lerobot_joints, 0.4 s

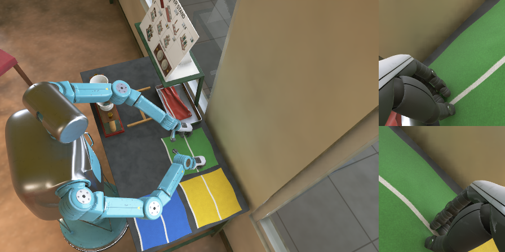R joints 56 17 -64 64 22 -56 51, 619 -126 16, 2 0 -100, 100 1 2, 11, tips 15 27 125, 21 52 126, 4 53 126. L joints 74 8 -101 52 43 -47 69, 629 70 15, 0 0 -100, -100 0 0, 9, tips 15 -38 125, 21 -65 125, 4 -60 126. Torso joints 358. Base. Camera 203 -610 1500, 28 42 -86, 92 -39 10
{"right_j1.pos": 55.5, "right_j2.pos": 17.0, "right_j3.pos": -64.2, "right_j4.pos": 64.0, "right_j5.pos": 22.5, "right_j6.pos": -55.8, "right_j7.pos": 50.8, "right_grip.pos": 11, "right_thumb_x.pos": 15.1, "right_thumb_y.pos": 26.8, "right_thumb_z.pos": 125.0, "right_index_x.pos": 21.0, "right_index_y.pos": 52.2, "right_index_z.pos": 126.1, "right_middle_x.pos": 4.1, "right_middle_y.pos": 53.3, "right_middle_z.pos": 125.7, "left_j1.pos": 74.1, "left_j2.pos": 7.7, "left_j3.pos": -100.8, "left_j4.pos": 51.5, "left_j5.pos": 43.3, "left_j6.pos": -46.5, "left_j7.pos": 69.5, "left_grip.pos": 10, "left_thumb_x.pos": 15.2, "left_thumb_y.pos": -38.0, "left_thumb_z.pos": 124.6, "left_index_x.pos": 21.4, "left_index_y.pos": -65.1, "left_index_z.pos": 125.4, "left_middle_x.pos": 4.0, "left_middle_y.pos": -59.8, "left_middle_z.pos": 125.5, "t1.pos": 357.9, "forward.pos": 0.0, "left.pos": 0.0, "turn_left.pos": 0.0}

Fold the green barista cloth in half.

{"right_j1.pos": 55.3, "right_j2.pos": 16.8, "right_j3.pos": -64.3, "right_j4.pos": 63.2, "right_j5.pos": 22.1, "right_j6.pos": -55.1, "right_j7.pos": 50.9, "right_grip.pos": 1, "right_thumb_x.pos": 16.7, "right_thumb_y.pos": 45.4, "right_thumb_z.pos": 119.4, "right_index_x.pos": 19.9, "right_index_y.pos": 39.1, "right_index_z.pos": 121.1, "right_middle_x.pos": 4.1, "right_middle_y.pos": 46.5, "right_middle_z.pos": 122.4, "left_j1.pos": 73.7, "left_j2.pos": 7.5, "left_j3.pos": -101.0, "left_j4.pos": 50.9, "left_j5.pos": 43.1, "left_j6.pos": -46.2, "left_j7.pos": 69.6, "left_grip.pos": 0, "left_thumb_x.pos": 15.0, "left_thumb_y.pos": -46.6, "left_thumb_z.pos": 123.9, "left_index_x.pos": 21.4, "left_index_y.pos": -65.4, "left_index_z.pos": 125.3, "left_middle_x.pos": 4.0, "left_middle_y.pos": -59.0, "left_middle_z.pos": 124.9, "t1.pos": 357.6, "forward.pos": 0.0, "left.pos": 0.2, "turn_left.pos": 0.0}
